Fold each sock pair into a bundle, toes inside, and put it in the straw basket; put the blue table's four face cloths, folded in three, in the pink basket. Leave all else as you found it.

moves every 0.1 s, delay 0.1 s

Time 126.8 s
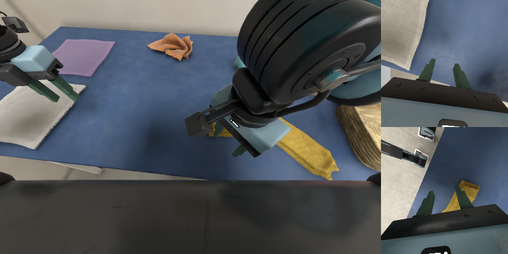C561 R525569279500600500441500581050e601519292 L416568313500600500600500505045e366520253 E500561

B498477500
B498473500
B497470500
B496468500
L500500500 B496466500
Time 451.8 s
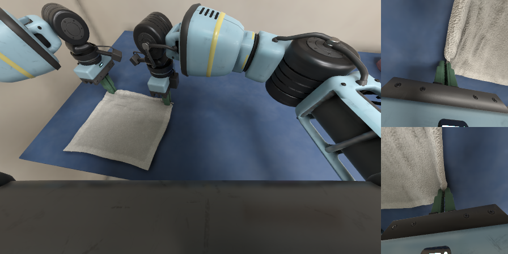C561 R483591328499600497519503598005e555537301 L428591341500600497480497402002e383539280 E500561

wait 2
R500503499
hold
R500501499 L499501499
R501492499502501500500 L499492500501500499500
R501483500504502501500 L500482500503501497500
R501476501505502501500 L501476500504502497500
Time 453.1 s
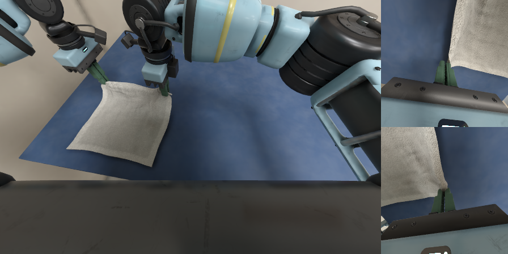C561 R484577328497600506522495597005e558529301 L429577341506600504477505403002e380533277 E500561

R502476502503499501500 L502475500503499498500
R502476502503499501500 L502476501502499498500
R503475503503499501500 L502476501502499498500
R503476503503499501500 L502476500502499497500
R504476502503499501500 L502476500503499497500
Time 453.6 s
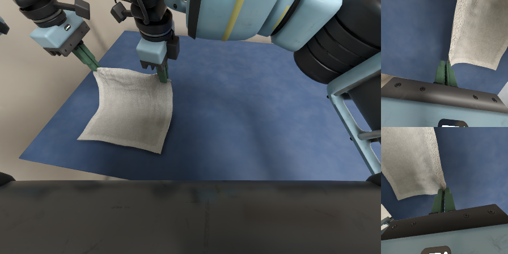C561 R485564329494599511521490597005e560522300 L429564341509599508480510403002e380529276 E500561

R504476501503499501500 L503476500503499498500e500489499
R505476501503499501500 L505476499502499498500e501489500
R506476501503498501500 L505475499502498498500e503489501
R507476501503498501500 L506476499502498498500e503490501
R508476501503498501500 L507476498502498498500e503491501
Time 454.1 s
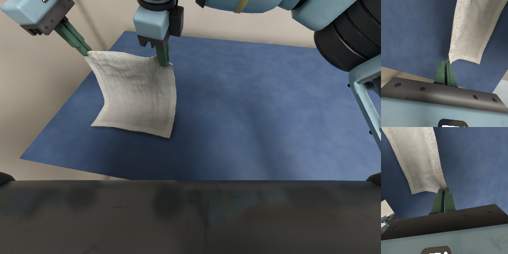C561 R487551330492598517519485597005e563516299 L431551341514598513482515403002e380525276 E500561

R509476501503499501500 L508476497502499498500e503492501
R510477501502499501500 L509477497502499498500e503489500
R510478501502498501500e511487496 L509479497502498498500e504490499
R511480501503498502500 L510480497502498498500
R512481500503498502500 L511481496502498498500
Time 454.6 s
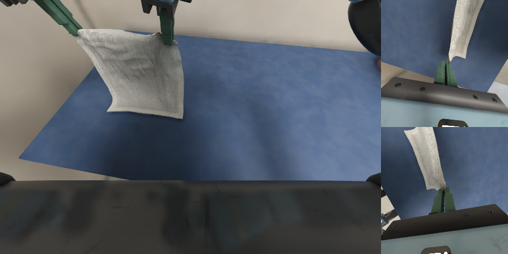C561 R492538330489597521517481597005e568509297 L436538339517597516486519403002e382518276 E500561

R513482500502498501500 L512482495502498498500
R515483499502498501500 L514483494502497498500
R517483497502497501500 L516483493502497498500
R520484496501497501500 L518484492502498498500
R520486496501498501500 L519485491501498498500
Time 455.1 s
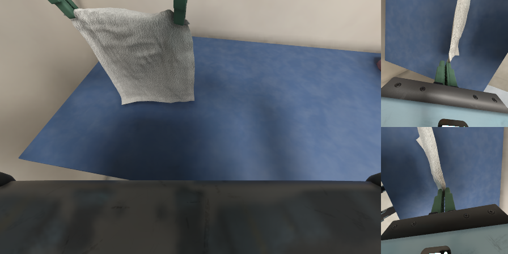C561 R499528330485596525513477596004e576505295 L443528336520596520491523403002e385514278 E500561

R520487496502498501500 L520487490501497498500
R521488495502497501500 L520488490502497499500
R521490494501497501500 L520490490502497499500
R521492495501498501500 L520492489501498498500
R521493495501498501500 L519494490501498498500e506490501
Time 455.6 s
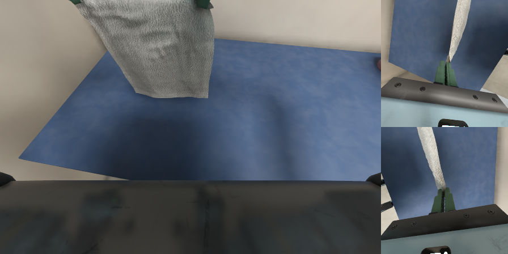C561 R510521327481595526509475596004e586504293 L454521331521595524496525403002e389510280 E500561

R520494494501498500500 L519494490501498499500e507491502
R520495492501498500500 L520494489501498500500e508492503
R521495492501498500500 L520495488501498500500
R522495492501498500500 L521496488501498499500
R521496491501499500500 L521497488501498499500
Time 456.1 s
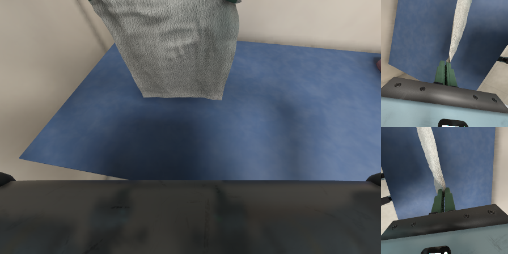C561 R521518323479594528506473596004e597505290 L465518325522594526500527404002e393506281 E500561

R521498491501499500500 L521497488501498499500
R520499491501498501500 L520498488501498500500
R513499494 L512499492501499500500
hold
R500500500500500499500
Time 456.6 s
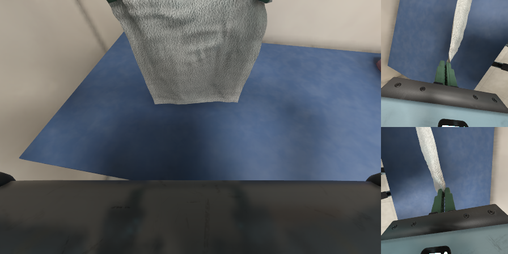C561 R531517319477593529504471596004e606507286 L475517319522593529503529404002e398503283 E500561

hold
L500500500
hold
hold
hold
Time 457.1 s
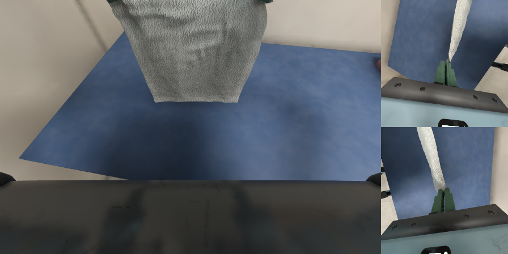C561 R532517319478593529503471596004e606507286 L475517319522593529503529404002e398503283 E500561

hold
hold
hold
hold
B500499500
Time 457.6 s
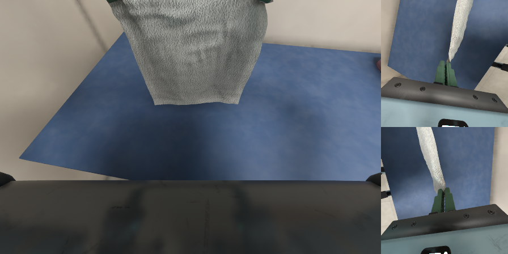C561 R532517319478593529503471596004e606507286 L475517319522593529503529404002e398503283 E500561

R500500500 B500497499
B501493498
B502489497
B502486497
B502483496
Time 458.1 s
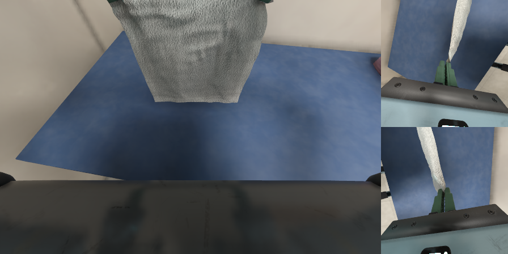C561 R531517319478593529503471596004e606507286 L475517319522593529503529404002e398504283 E500561

L500500500 B502480495
B503477494
B503474494
B504471493
B504469493
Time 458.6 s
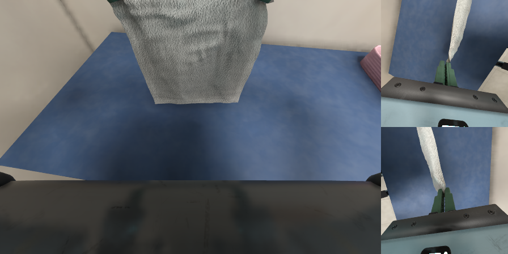C561 R531517319478593529503471596004e606507286 L475517319522593529503529404002e398504283 E500561

B504467492
B504466492
B504464491
B505463491
B505462491
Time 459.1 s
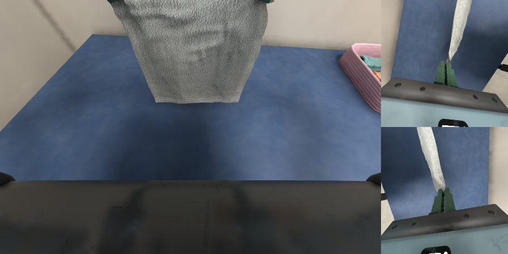C561 R531517319478593529503471596004e606507286 L475517319522593529503529404002e398504283 E500561

B505461490
B505460490
B505461490
B504461491
B504461491
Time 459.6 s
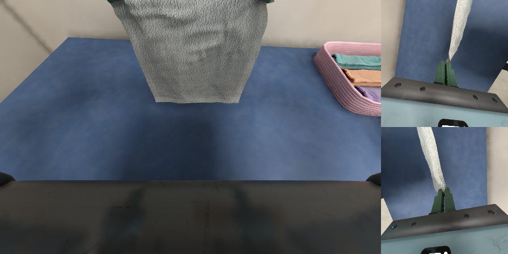C561 R531517319478593529503471596004e606507286 L475517319522593529503529404002e398504283 E500561

B505462491
B505463491
B504465491
B504467492
B504469492
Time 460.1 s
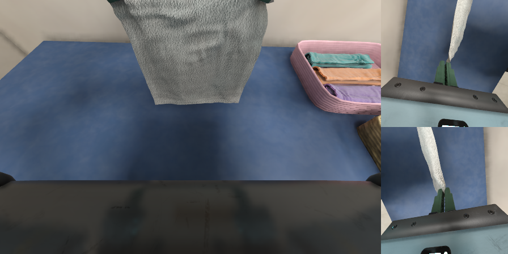C561 R531517319478593529503471596004e606507285 L475517319522593529503529404002e398503283 E500561

B504470493
B503473493
B503475494
B503478495
B502481496
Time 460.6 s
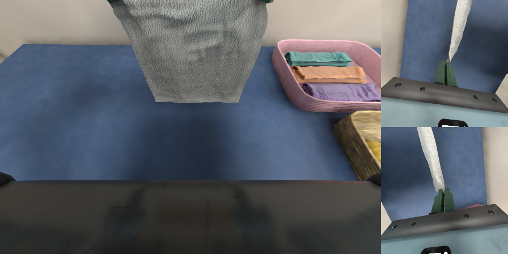C561 R531517319478593529503471596004e606507286 L475517319522593529503529404002e398504283 E500561

B502485496
B502488497
B501491498
B500494499
hold
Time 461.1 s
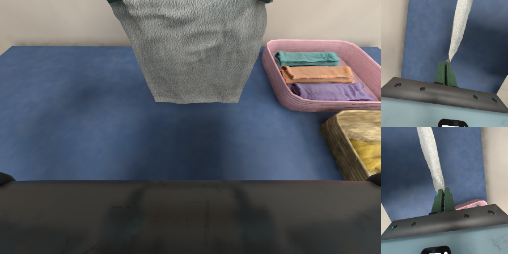C561 R531517319478593529503471596004e606507285 L475517319522593529503529404002e398503283 E500561

hold
hold
hold
hold
hold
